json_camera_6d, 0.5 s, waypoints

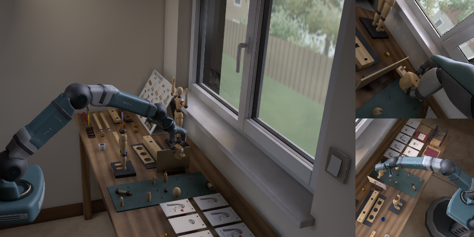R 3 138 1858, 2 94 34, 81 -22 55, 19, tips 15 24 124, 15 70 125, 6 45 63. Base. Camera 1004, 4 -92 -39
{"arm": {"position": [0.003, 0.138, 1.858], "rotation": [-0.592, -0.266, 0.761, 0.806, -0.219, 0.550], "gripper": 0.019, "thumb": [0.015, 0.024, 0.124], "index": [0.015, 0.070, 0.125], "middle": [0.006, 0.045, 0.063]}, "base": [0.000, 0.000, 0.000]}

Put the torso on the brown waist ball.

{"arm": {"position": [-0.121, -0.017, 1.826], "rotation": [-0.705, -0.236, 0.668, 0.708, -0.262, 0.655], "gripper": 0.003, "thumb": [0.016, 0.040, 0.120], "index": [0.017, 0.055, 0.122], "middle": [0.006, 0.045, 0.063]}, "base": [0.000, 0.000, 0.000]}
